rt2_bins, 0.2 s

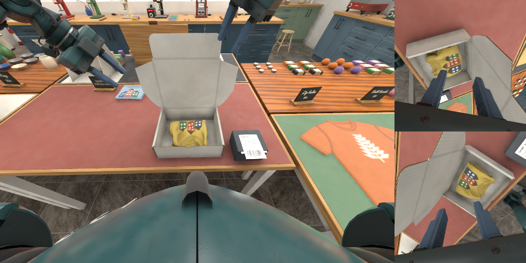R 517 -85 397, 21 30 -93, -69 -63 -36, 43. L 517 256 301, 26 -44 -86, 87 -28 41, 43. Base. Head 0 49. Camera 108 0 502, 66 0 -75, 0 -100 0

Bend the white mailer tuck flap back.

0 132 129 137 137 129 113 155 133 134 127 113 134 146 156 128 128 128 128 128
